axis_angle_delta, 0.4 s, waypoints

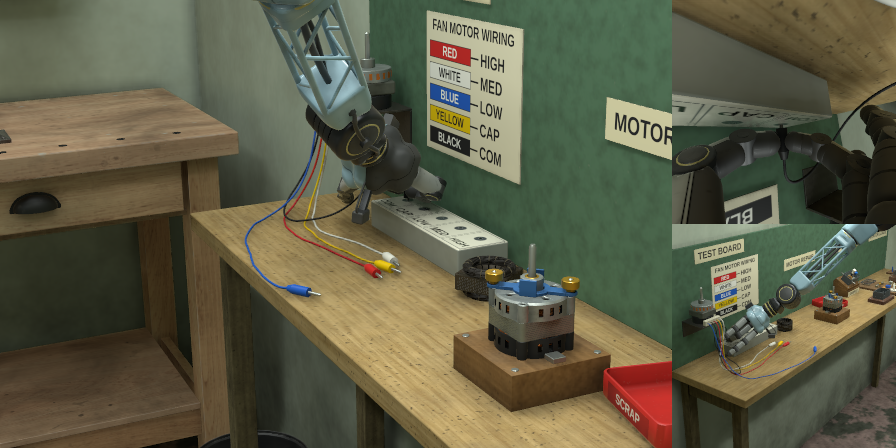R 878 -96 59, 73 39 -57, -40 91 12, 4, tips 0 -16 157, 30 94 176, 0 11 162, -30 95 176. Camera -238 -1357 522, 59 76 -29, 78 -62 -3

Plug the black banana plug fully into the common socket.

position: 0.2 0.2 0.1; rotation: -0.90 -0.22 0.37 0.7; gripper: 0.6; thumb: 0.0 -0.1 0.0; index: 0.0 -0.1 0.0; middle: 0.0 0.1 0.0; ring: 0.0 0.0 0.0
